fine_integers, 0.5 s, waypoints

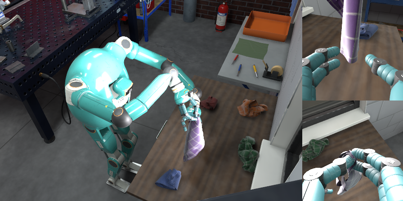R 609 -124 1156, 65 -30 -70, -42 -91 0, 0, tips 0 -5 142, 12 6 145, -12 5 144. L 564 5 899, 19 -91 -36, -98 -20 0, 42, tips 0 30 145, 12 -29 147, -12 -29 146. Base. Camera 806 -933 2078, -33 63 -70, 91 42 -4
60925,-12401,115593,26880,-5989,11246,0,0,-536,14211,1152,635,14460,-1152,473,14421,56380,452,89920,16507,-13497,11290,4173,0,2999,14534,1151,-2897,14670,-1151,-2872,14649,0,0,0

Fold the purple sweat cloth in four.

60913,-12426,115578,26881,-5995,11245,0,0,1042,13305,1152,-652,13850,-1151,-790,13746,57210,-2003,88717,16510,-13497,11293,4653,0,3249,14534,1151,-3144,14670,-1151,-3127,14648,-4,1,0
